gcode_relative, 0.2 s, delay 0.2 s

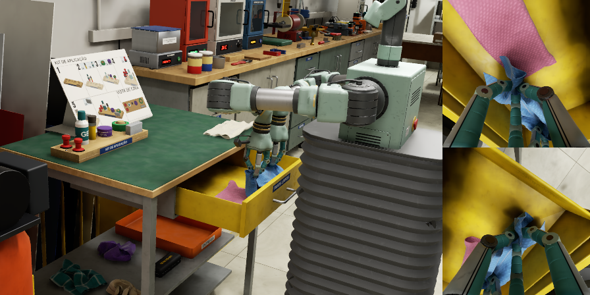R 406 -132 748, 6 -1 -100, -100 0 -6, 4, tips 0 -4 146, 11 8 146, -11 7 147. L 405 10 750, 6 1 -100, 100 0 6, 4, tips 0 7 147, 9 -7 146, -9 -6 147. Base. Camera -271 1581 1382, 44 -85 -31, -88 -48 6

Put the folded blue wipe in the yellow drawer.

T1 G91 G1 X12.1 Y0.3 Z-12.3 A0.0 B-1.5 C0.3 S14.8
T2 G91 G1 X10.8 Y0.0 Z-11.1 A0.0 B-1.0 C0.0 S17.6
